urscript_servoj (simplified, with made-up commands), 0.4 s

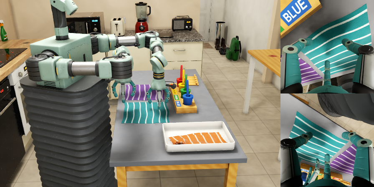R joints 91 -10 -94 111 -123 103 156, 284 131 94, 0 0 -100, -38 92 0, 88, tips 0 -52 146, 45 26 147, -45 26 146. L joints 90 43 -102 111 -123 95 -27, 461 200 50, 0 0 -100, 38 -92 0, 87, tips 0 52 147, 45 -26 147, -45 -26 147. Torso joints 384. Base. Camera 907 -1142 739, -35 84 -41, 93 37 -3
right: servoj([1.5934, -0.1745, -1.6437, 1.9374, -2.1483, 1.8021, 2.7256])
right: rq_move(98)
right: set_thumb([0.000, -0.052, 0.146])
right: set_index([0.045, 0.026, 0.147])
right: set_middle([-0.045, 0.026, 0.146])
left: servoj([1.5724, 0.7420, -1.7717, 1.9328, -2.1431, 1.6560, -0.4775])
left: rq_move(98)
left: set_thumb([0.000, 0.052, 0.147])
left: set_index([0.045, -0.026, 0.147])
left: set_middle([-0.045, -0.026, 0.147])
set_torso([0.384])
set_base([0.000, 0.000, 0.0000])

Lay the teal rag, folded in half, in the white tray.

right: rq_move(97)
left: servoj([1.5057, 0.7311, -1.7866, 1.9031, -2.1847, 1.6006, -0.4574])
left: rq_move(97)
set_base([0.000, 0.000, 0.0004])
